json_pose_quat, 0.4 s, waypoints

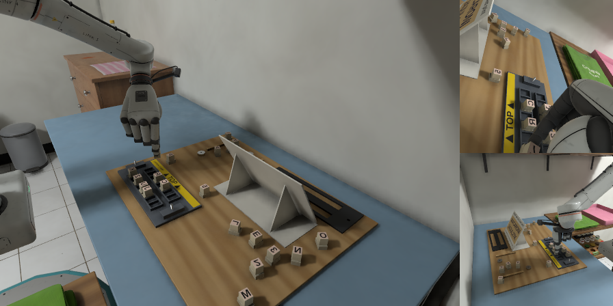R 547 -54 97, 1 -1 -100, -43 -90 0, 7, tips 22 45 176, 23 82 178, 9 64 89, -15 60 80, -31 59 72. Base. Camera 295 -806 511, 51 71 -49, 81 -58 0
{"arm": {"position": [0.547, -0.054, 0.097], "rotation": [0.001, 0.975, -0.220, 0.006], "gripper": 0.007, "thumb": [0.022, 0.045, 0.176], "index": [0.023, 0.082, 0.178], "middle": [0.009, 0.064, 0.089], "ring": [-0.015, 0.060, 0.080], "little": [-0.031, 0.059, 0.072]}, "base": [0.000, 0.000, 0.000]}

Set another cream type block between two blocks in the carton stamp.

{"arm": {"position": [0.507, -0.066, 0.096], "rotation": [0.004, 0.886, -0.465, 0.000], "gripper": 0.000, "thumb": [0.023, 0.057, 0.173], "index": [0.025, 0.071, 0.174], "ring": [-0.015, 0.061, 0.080], "little": [-0.030, 0.059, 0.072]}}
